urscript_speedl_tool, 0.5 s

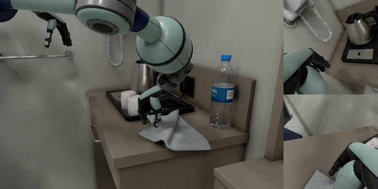R 26 287 676, 4 100 -5, -76 6 64, 19, tips 15 23 124, 15 70 126, 7 43 74, -10 40 66. L -337 43 914, 0 100 0, -44 0 -90, 96, tips 15 12 123, 21 -106 124, 4 -106 125, -13 -107 122. Camera 1135, 0 27 96, 100 0 0

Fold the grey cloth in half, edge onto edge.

speedl(in_tool([-0.006, 0.030, 0.058, 0.01, 0.00, -0.01]), a=5) # right
rq_move(206) # right
set_thumb([0.000, 0.000, 0.000]) # right
set_index([0.000, 0.000, 0.000]) # right
set_middle([0.000, 0.000, 0.000]) # right
set_ring([0.000, 0.000, 0.000]) # right
speedl(in_tool([0.000, 0.000, 0.000, 0.00, 0.00, 0.00]), a=5) # left
rq_move(0) # left
set_thumb([0.000, 0.000, 0.000]) # left
set_index([0.000, 0.000, 0.000]) # left
set_middle([0.000, 0.000, 0.000]) # left
set_ring([0.000, 0.000, 0.000]) # left
